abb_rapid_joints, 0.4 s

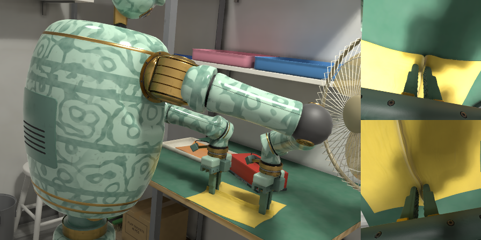R joints 82 59 -102 106 -130 78 -64, 437 -301 14, 0 1 -100, 100 8 0, 10. L joints 70 -8 -89 71 92 -101 26, 418 -114 14, 0 -2 -100, 100 7 0, 11. Torso joints 281. Base. Camera -527 -875 519, 69 69 -22, 72 -69 8
T_ROB_R: MoveAbsJ [81.6,58.6,-102.3,106.2,-129.8,77.9,-64.1], vmax, fine, tool0;
T_ROB_R: g_MoveTo 10.3;
T_ROB_L: MoveAbsJ [70.3,-8.4,-89.5,71.2,92.3,-101.5,26.1], vmax, fine, tool0;
T_ROB_L: g_MoveTo 10.8;
Set_torso [280.6];
Set_base [0.0,0.0,0.0];

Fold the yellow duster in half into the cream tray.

T_ROB_R: MoveAbsJ [81.1,58.7,-102.2,105.9,-129.7,77.2,-63.8], vmax, fine, tool0;
T_ROB_R: g_MoveTo 5.4;
T_ROB_L: MoveAbsJ [70.0,-8.6,-89.6,70.5,92.0,-101.1,25.6], vmax, fine, tool0;
T_ROB_L: g_MoveTo 5.8;
